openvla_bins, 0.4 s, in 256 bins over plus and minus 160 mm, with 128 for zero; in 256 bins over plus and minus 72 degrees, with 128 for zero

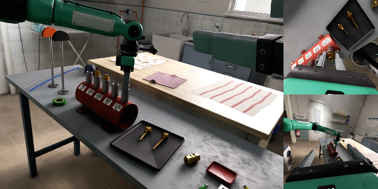R 113 -76 225, -48 -33 81, 85 -41 33, 110. L -61 -37 822, -11 91 40, 0 40 -92, 30. Camera 1291, 11 -91 -40

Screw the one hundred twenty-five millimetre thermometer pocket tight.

128 128 128 128 128 128 255 128 128 128 118 211 164 1
